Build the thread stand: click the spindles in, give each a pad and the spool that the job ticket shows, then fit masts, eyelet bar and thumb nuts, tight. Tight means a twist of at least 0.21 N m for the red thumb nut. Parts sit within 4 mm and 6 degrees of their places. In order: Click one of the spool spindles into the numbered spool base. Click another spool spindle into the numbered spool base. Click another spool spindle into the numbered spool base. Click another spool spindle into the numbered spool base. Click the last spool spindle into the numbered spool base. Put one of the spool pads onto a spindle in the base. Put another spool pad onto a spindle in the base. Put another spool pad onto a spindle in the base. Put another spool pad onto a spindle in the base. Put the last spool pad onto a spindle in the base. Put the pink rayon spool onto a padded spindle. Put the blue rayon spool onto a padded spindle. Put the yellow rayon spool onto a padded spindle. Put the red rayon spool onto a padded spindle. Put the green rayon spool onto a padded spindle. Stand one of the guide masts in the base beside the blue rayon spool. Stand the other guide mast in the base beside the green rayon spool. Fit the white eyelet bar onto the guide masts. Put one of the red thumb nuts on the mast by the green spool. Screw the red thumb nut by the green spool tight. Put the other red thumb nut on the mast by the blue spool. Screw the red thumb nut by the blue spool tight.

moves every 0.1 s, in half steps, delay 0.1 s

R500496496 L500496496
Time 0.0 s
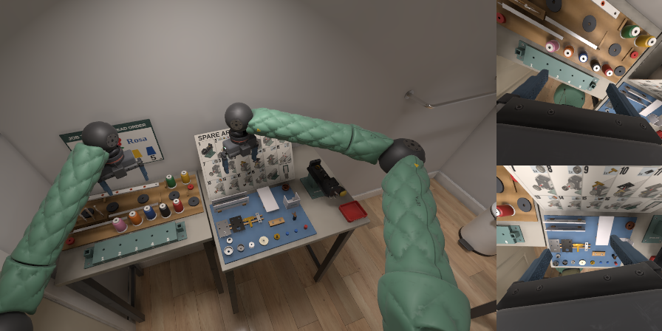C547 R495664400500600500584500554110e616624368 L398664375500600500584500554110e367658263

R499492497 L501492496
R499480497e487488506 L501480498e509482510
R499462497e487470506 L499464497e507466509
R500446496e487462506 L500448496e507454509
R500444494e485462505 L500446494e508454512
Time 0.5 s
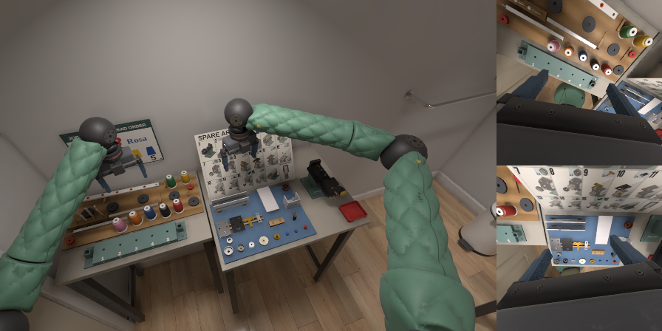C547 R495658400500600500584500554110e616618368 L398658375500600500584500554110e367652263

R500450496e485464505 L501448496e510454512
R501454498e485464505 L499454497e509456510
R501454498e485462505 L499454497e509454510
R499450497e487458506 L499450497e507452509
R500456496e487462506 L501456496e509456510
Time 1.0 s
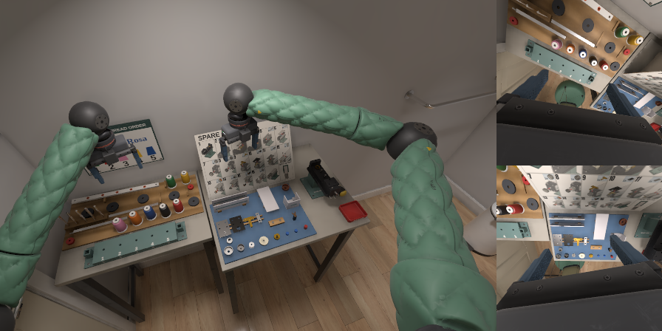C547 R495647400500600500584500554110e616609368 L398647375500600500584500554110e367643263

R500456496e487462506 L500458496e509456510
R500462496e487464506 L500462496e508458507
R499474497e485476505 L499474497e508470507
hold
R499496497
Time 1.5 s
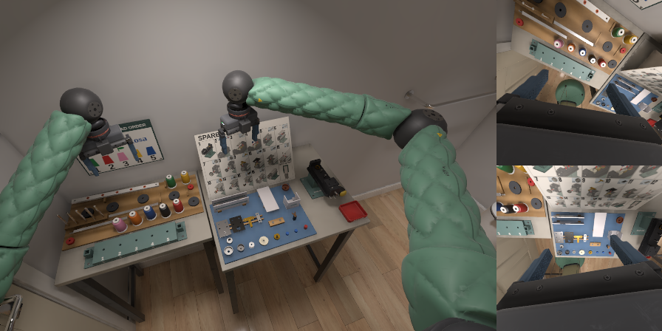C547 R495639400500600500584500554110e617599368 L398639375500600500584500554110e367633263

hold
hold
hold
B500498499
B501494495
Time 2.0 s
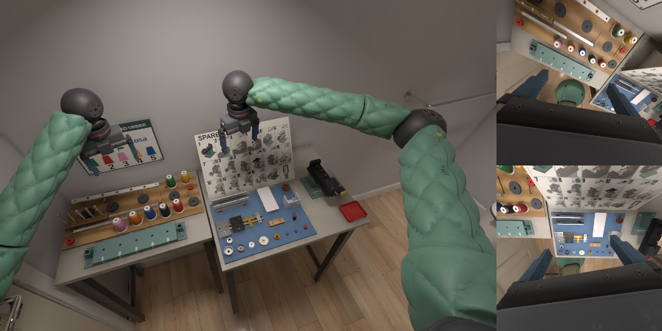C547 R495639400500600500584500554110e617599368 L398639375500600500584500554110e367633263

B501486489
B502479483
B502471477
B503465472
B503458467
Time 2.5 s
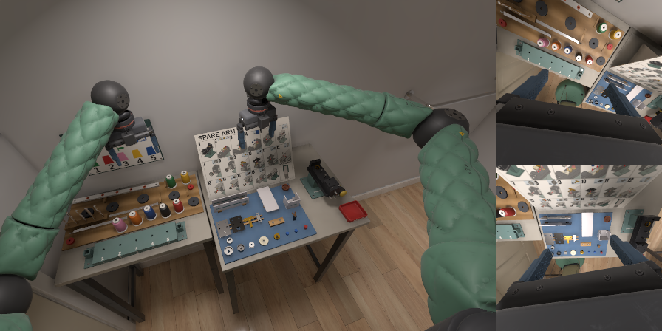C547 R514639407500600500587500549110e631599368 L415639388500600500587500549110e377633275

B503454463
B503450460
B503447457
B503445455
B503444455
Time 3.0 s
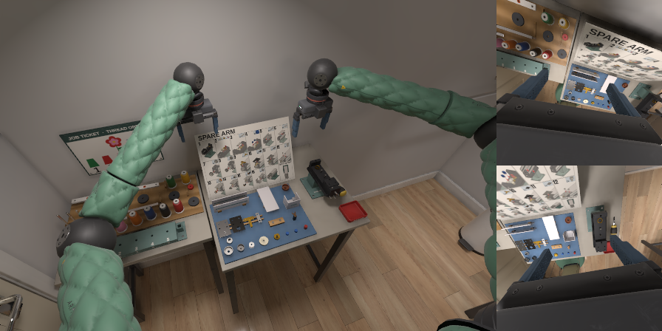C547 R564639420500600500593500537110e673599366 L464639415500600500593500537110e408633307

L500496496 B503445456
B503446456
B503450459
B503454462
B503457465
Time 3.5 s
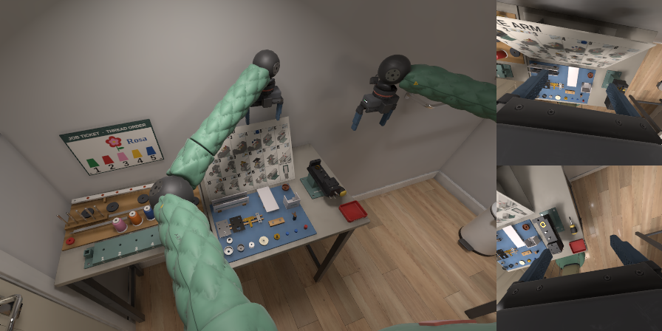C547 R625639427500600500598500521110e728599354 L526639438499600500598501521110e457633344

B502464471
B502470476
B502477481
B501483487
B500492494
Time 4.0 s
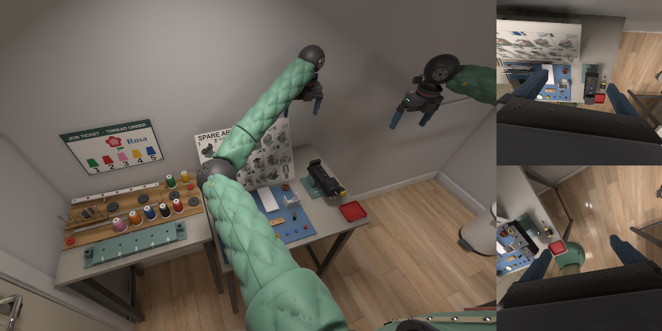C547 R654639427500600500599500513110e749599347 L556639445499600500599501513110e477633355

hold
hold
hold
hold
hold
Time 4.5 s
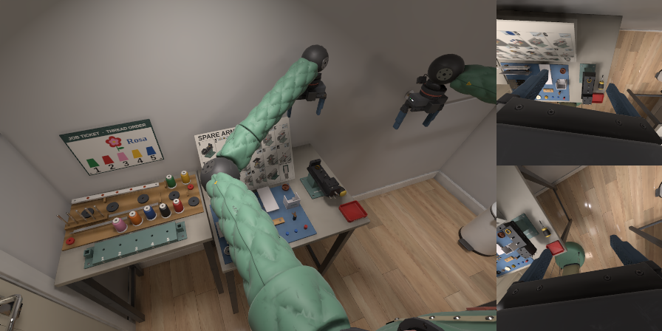C547 R655639426500600500599500513110e752599346 L557639446500600500599500513110e481633357

hold
hold
hold
hold
hold
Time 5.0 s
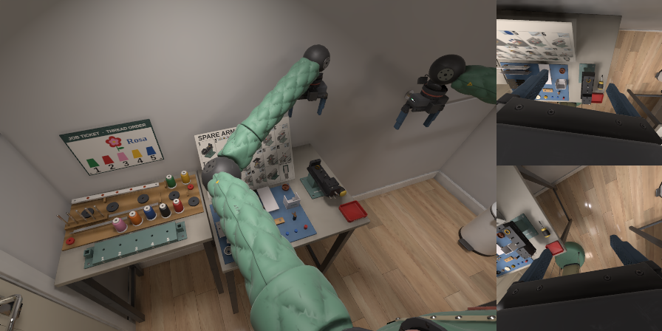C547 R656639426500600500599500513110e752599345 L558639446500600500599500513110e482633357

L478502490e486490497
L456508481e452474486
L419514472e407446469
L394518462500498500460e381424453
L379522457500496500460e376412443
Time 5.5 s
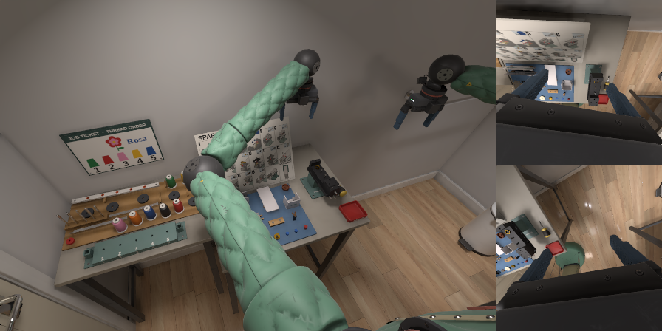C547 R656639426500600500599500513110e752599346 L547642442499600500599501513110e470628353

L376524455501496498460e387426436
L377524458501498498460e409466436
L377526458498498499460e423500432
L381528457498498499460e435514435
L377528458498496499475e436512431
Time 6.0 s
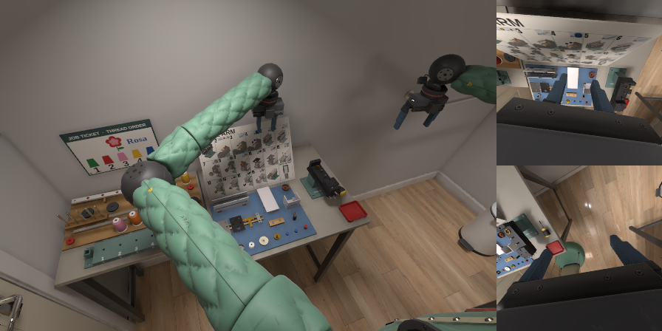C547 R656639426500600500599500513110e753599345 L513649430500600500599500516024e437614331

L374528455500496500500e438512427
L378526456500496500500e445510430
L379524457500496500500e451508432
L378526456500496500500e453506431
L378526456500496500500e456502430
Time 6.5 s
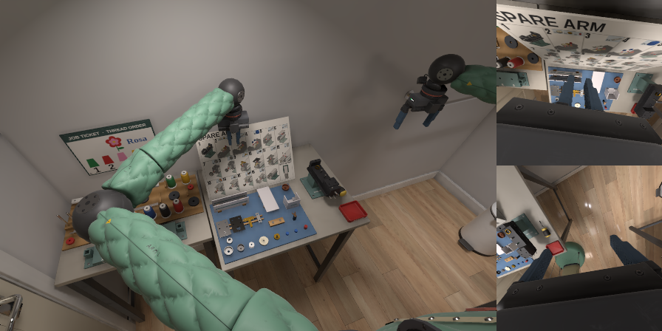C547 R656639426500600500599500513110e753599345 L482657420500600500598500519019e419616309

R501498498 L379526457500496500500
L381528457500496500500
L379528457500496500500
L381526457500496500500
L381524457500496500500
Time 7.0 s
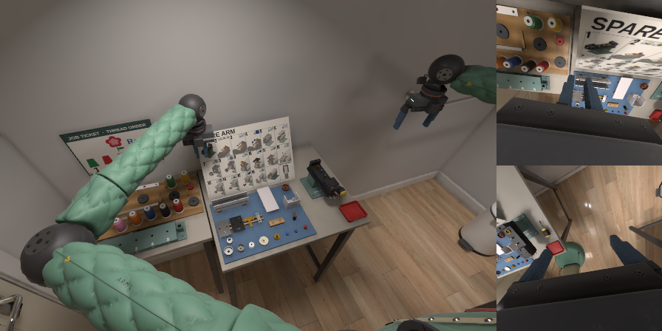C547 R656639426500600500599500513110e753599345 L454664410500600500597500522019e410615292

L381524457500496500500
L379526457499496502500
L383526458499496502500
L381526457500496500500
L381524457500496500500
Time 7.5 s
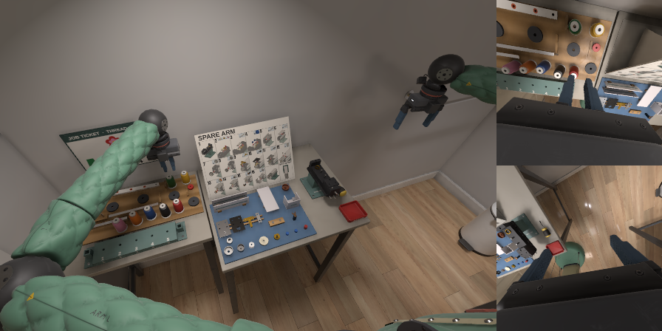C547 R656639426500600500599500513110e752599345 L423671400500600500597500526019e404614275

L381524457
L381524457501496503500
L383526458502496501500e495496479
L379526457500496500500e497498484
L383524458e500502496
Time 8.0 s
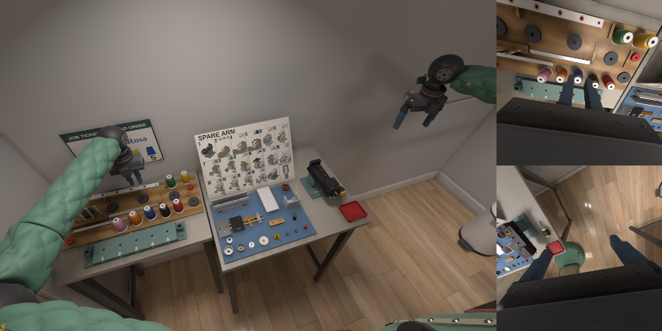C547 R655639426500600500599500513110e752599345 L389679388501600500596499529019e400611262

L381524457499496502500e501504496
L384524456
L388528458
L393530462502498501500
L419528472
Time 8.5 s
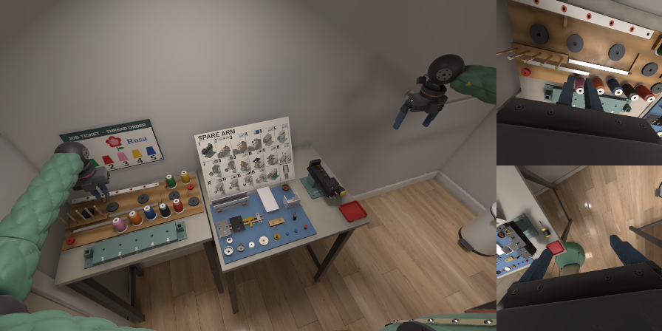C547 R655639426500600500599500513110e752599345 L361687379501600500595499531019e400612259

L448524478
L478514490499500502500
hold
hold
hold
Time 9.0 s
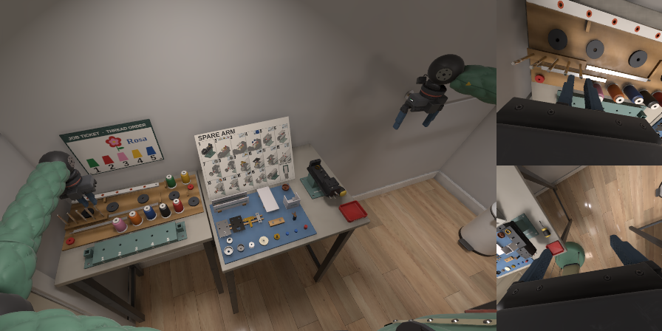C547 R656639426500600500599500513110e753599345 L351692375501600500595499531019e400613260

hold
hold
L503494499
L505492498
hold
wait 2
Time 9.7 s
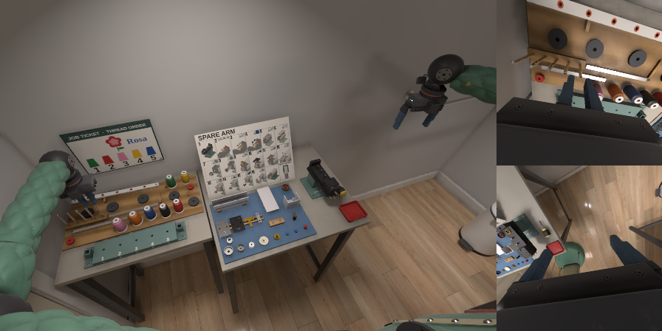C547 R656639426500600500599500513110e752599345 L352691375500600500595500531019e400613259

L503498499
L504512500
L506526500
L504536500
L503538499
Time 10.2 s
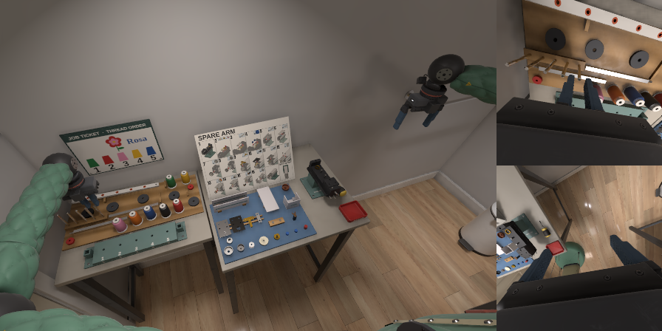C547 R656639426500600500599500513110e752599345 L352696376501600500595500531019e401615260

L501532498
L503520497
L503506497
hold
hold
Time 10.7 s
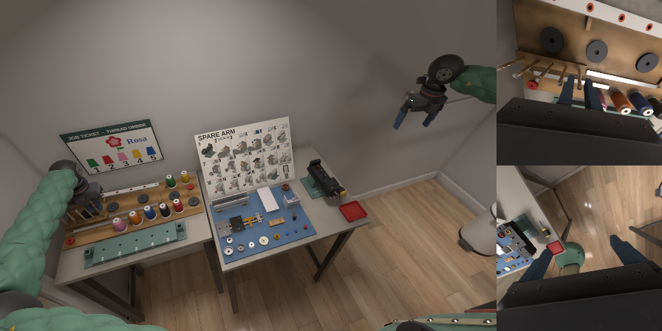C547 R655639426500600500599500513110e753599345 L352702375500600500595500531019e401617261

L503494499502500501480
hold
hold
hold
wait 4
L503476497
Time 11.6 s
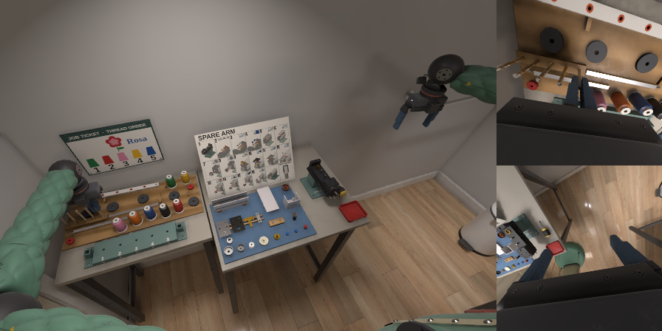C547 R655639426500600500599500513110e752599345 L352702376500600500595500531005e401617261

L508458490
L532454461
L559466428
L578478407
L587488405
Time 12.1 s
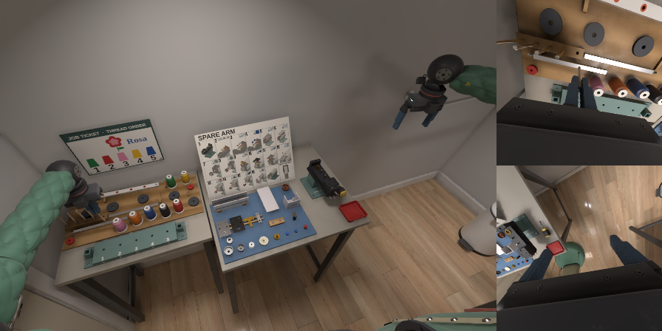C547 R655639426500600500599500513110e753599345 L360694366499600501595500531005e399611250

L598494421
L611496439
L621496469
L628496490
L624498506
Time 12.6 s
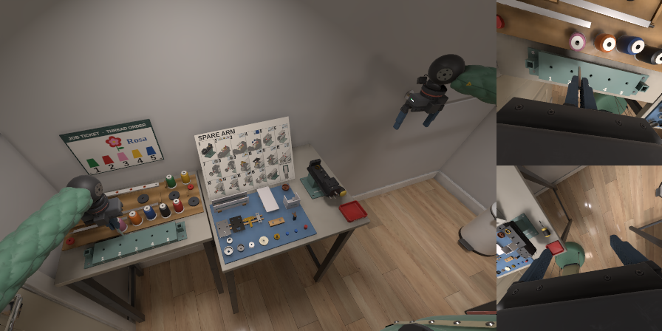C547 R656639426500600500599500513110e752599345 L386693352500600501595500531005e398599231

L613502513
L588508512
L557512507
L529508502
hold
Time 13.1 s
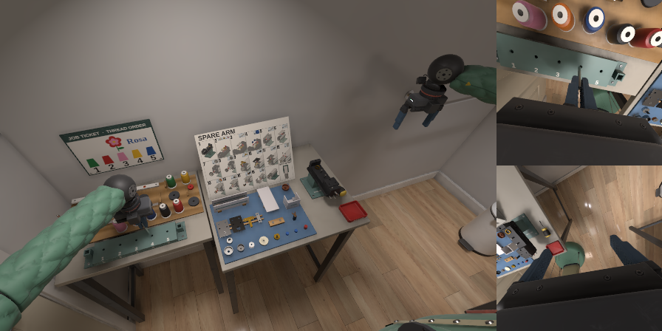C547 R655639426500600500599500513110e752599346 L408696354500600500595500531005e397601233

hold
hold
L501502496496500500500
L501506496494500500500
L501512496494500498500
L501512498
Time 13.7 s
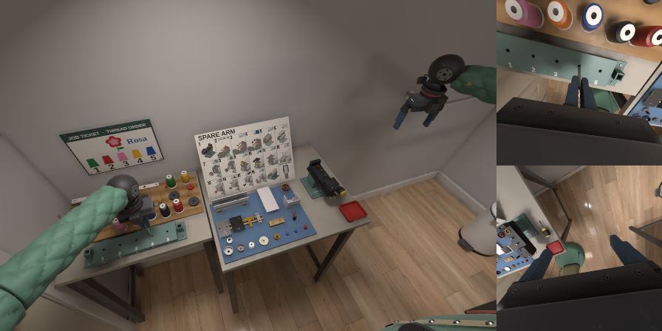C547 R656639426500600500599500513110e752599345 L408697354500600498595500531005e398603234

L503516499
L503522497e500512523
L503532497
L503538497
L503534499
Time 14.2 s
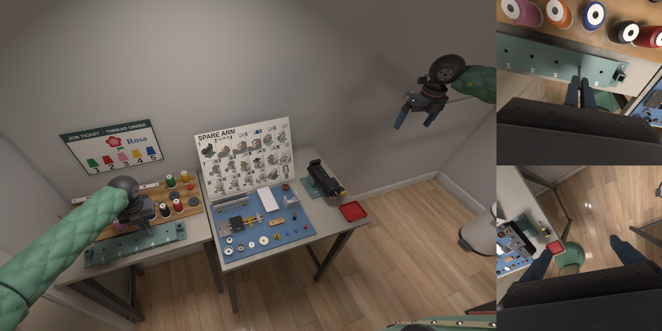C547 R656639426500600500599500513110e752599346 L408699354501600498595500532007e398603236

hold
hold
L503504493499500502500
hold
hold
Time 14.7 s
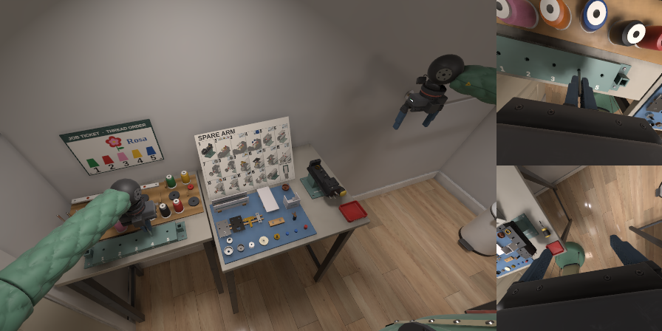C547 R656639426500600500599500513110e752599346 L408703355501600498595500531006e398604237

L500506496
L500508496
L502510494
L502514494
hold
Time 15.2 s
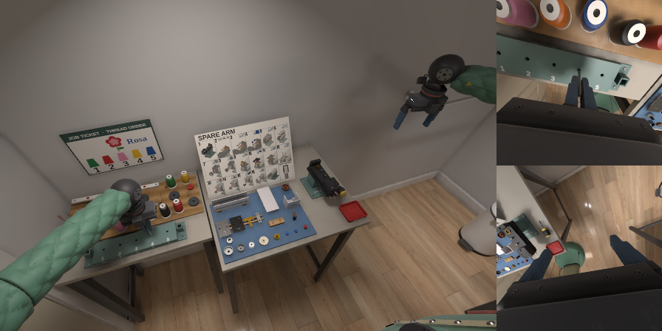C547 R656639426500600500599500513110e752599346 L408703355501600497595500531006e398605237

hold
hold
L500504496
L500496496
hold
hold
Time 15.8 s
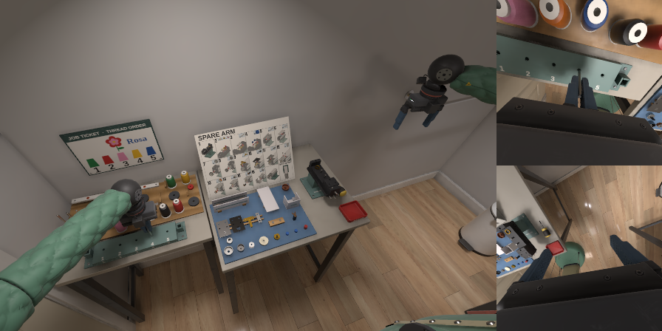C547 R656639426500600500599500513110e752599346 L408703354501600497595500531006e398605237

hold
hold
L503496497500500500514
hold
hold
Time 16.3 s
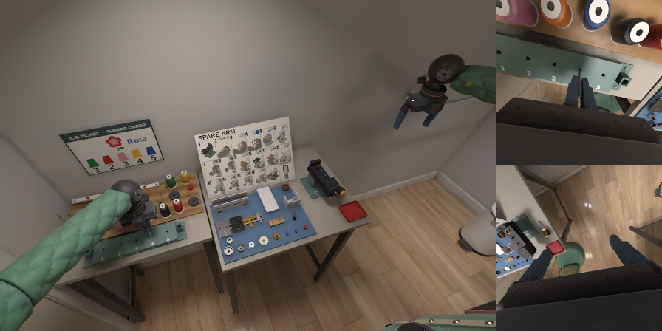C547 R656639426500600500599500513110e752599346 L408703354501600497595500531006e398604237

hold
hold
hold
hold
hold
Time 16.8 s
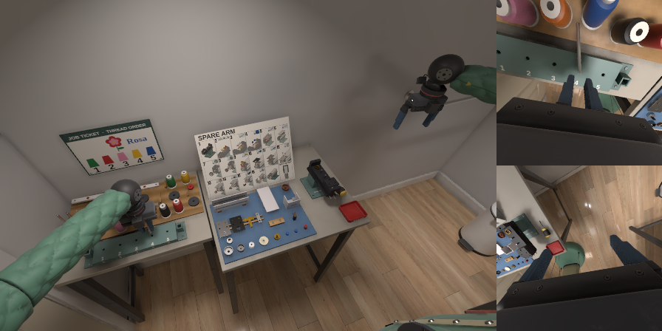C547 R655639426500600500599500513110e752599346 L408703354501600497595500531020e398604237

hold
hold
L489502511497494497494
L477510526493484491500
L467520537483470483500
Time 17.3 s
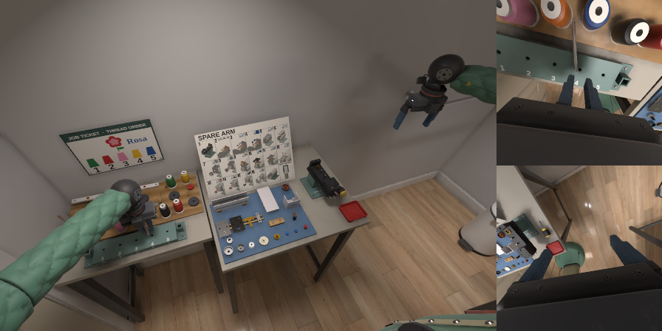C547 R656639426500600500599500513110e752599345 L407704356503600495594499534014e398607240

L464524540476460478500
L470526536477464481500
L478524524485478488500
L490514509493490495500
L498502499
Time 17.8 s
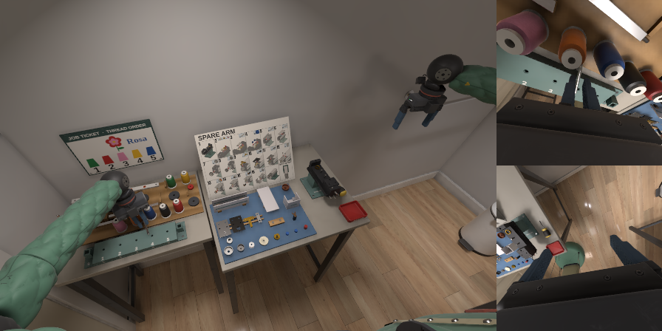C547 R655639427500600500599500513110e752599346 L399711364520597483582493557014e400615253

hold
hold
L501510503502500501500
L500524506
L500526506
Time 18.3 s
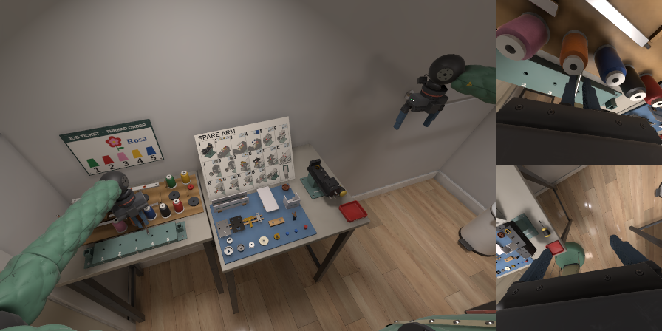C547 R656639426500600500599500513110e752599345 L399712364520596483581493558014e400616254

L500518504
L502508501
hold
hold
L503496497500500500486
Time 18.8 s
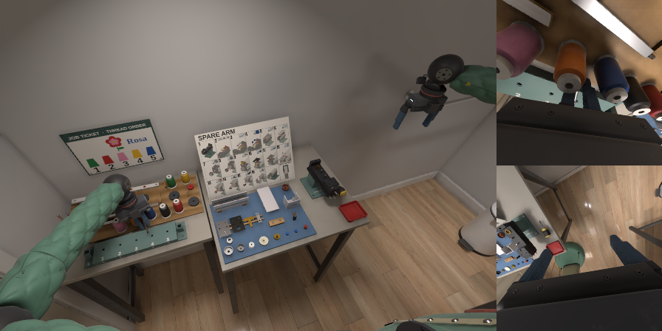C547 R655639426500600500599500513110e752599345 L398717366520596483581493558014e401619256

L503496499
hold
hold
hold
hold
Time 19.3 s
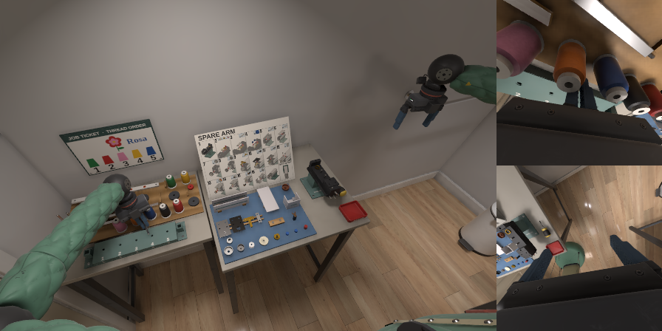C547 R655639426500600500599500513110e752599345 L399717366520596483581493558005e401619256

L505478493
L508460490503500503500
L507448492520500514500
L504448495540500526500
L503452497555498536500
L503460499560498540500
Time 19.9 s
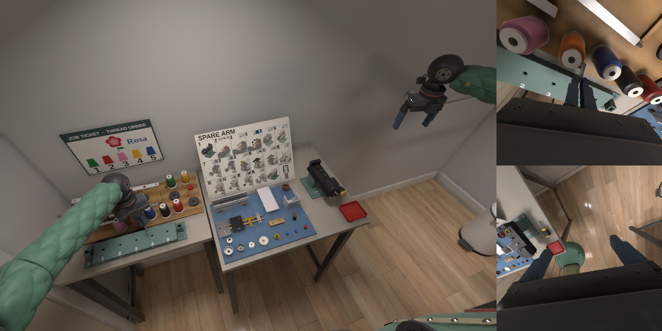C547 R655639426500600500599500513110e752599345 L399709364511599496582493557005e399612246

L507470498560500540500
L508478495557500536500
L509484493549500534500
L509486493544500530500
L509486493539500527500
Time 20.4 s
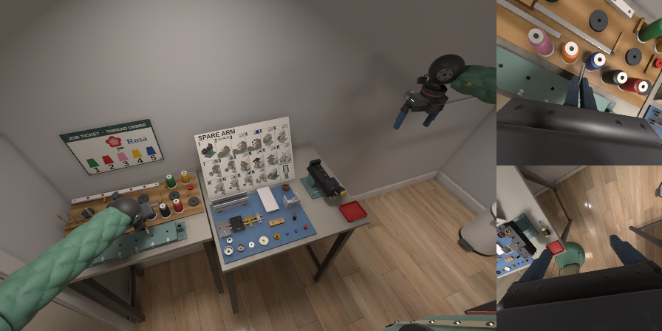C547 R656639426500600500599500513110e752599346 L401702364477586546584494554005e398597225

L510484491537498527500
L510484491537498527500
L509482488539498527500
L509482488538500529500
L511482487542498531500
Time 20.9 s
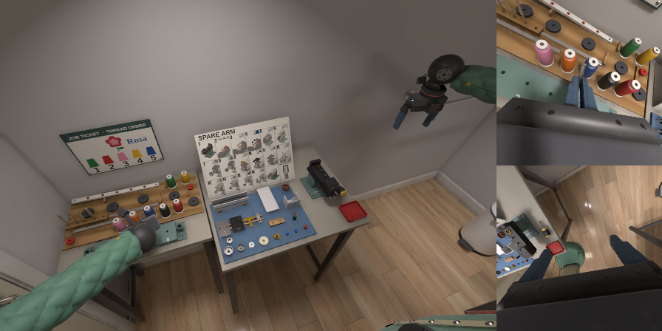C547 R656639426500600500599500513110e752599346 L402699362460562567584495554005e398595222

L514482486545498534500
L517484483549496535500
L519488479552496539500
L521498478549496535500
L515508482533498525500
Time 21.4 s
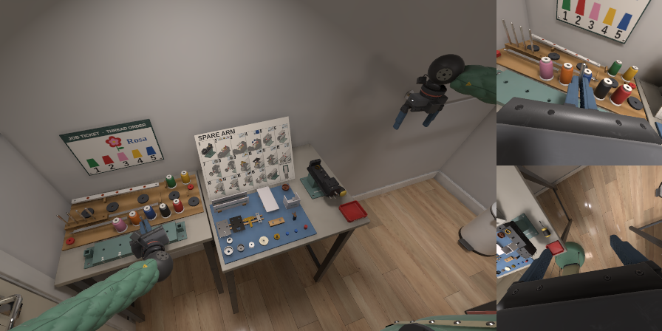C547 R656639426500600500599500513110e752599346 L406696358447519583584499554005e398601226

L509512488518498513500
hold
hold
hold
L503498499
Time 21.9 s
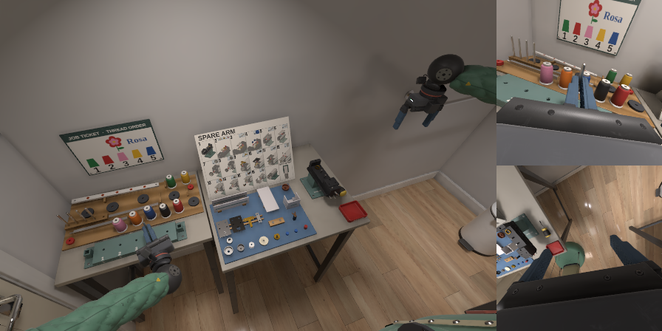C547 R655639426500600500599500513110e752599346 L408698355445499583583500555005e398609230

hold
hold
L500498500499500502500
L500498500
hold
